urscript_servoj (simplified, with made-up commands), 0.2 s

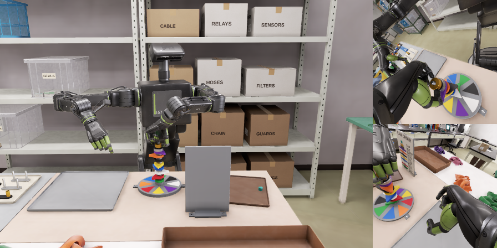R joints 95 84 -89 110 101 -53 21, 453 -321 201, -6 37 -93, 98 17 0, 40, tips 15 9 115, 15 85 116, 6 44 74, -10 40 66, -21 39 60. L joints 91 -3 -83 54 123 -87 -75, 454 -117 196, -1 0 -100, 67 74 -1, 20, tips 17 -22 107, 17 -71 108, 6 -44 70, -9 -40 61, -22 -40 55. Torso joints 391. Base. Camera 1701 -311 642, -93 24 -26, 25 97 0
right: servoj([1.6498, 1.4704, -1.5599, 1.9255, 1.7590, -0.9231, 0.3662])
right: rq_move(149)
right: set_thumb([0.015, 0.009, 0.115])
right: set_index([0.015, 0.085, 0.116])
right: set_middle([0.006, 0.044, 0.074])
right: set_ring([-0.010, 0.040, 0.066])
right: set_little([-0.021, 0.039, 0.060])
left: servoj([1.5947, -0.0466, -1.4412, 0.9371, 2.1452, -1.5215, -1.3051])
left: rq_move(201)
left: set_thumb([0.017, -0.022, 0.107])
left: set_index([0.017, -0.071, 0.108])
left: set_middle([0.006, -0.044, 0.070])
left: set_ring([-0.009, -0.040, 0.061])
left: set_little([-0.022, -0.040, 0.055])
set_torso([0.391])
set_base([0.000, 0.000, 0.0000])

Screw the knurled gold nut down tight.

right: servoj([1.6419, 1.4718, -1.5660, 1.9282, 1.7541, -0.9100, 0.3647])
right: set_index([0.014, 0.084, 0.117])
right: set_ring([-0.010, 0.040, 0.065])
left: servoj([1.6111, 0.1190, -1.5033, 1.2411, 2.0629, -1.1976, -0.8471])
left: set_thumb([0.018, -0.022, 0.107])
left: set_middle([0.006, -0.043, 0.074])
left: set_ring([-0.009, -0.040, 0.063])
left: set_little([-0.022, -0.040, 0.057])
set_torso([0.396])
set_base([0.000, 0.000, 0.0003])
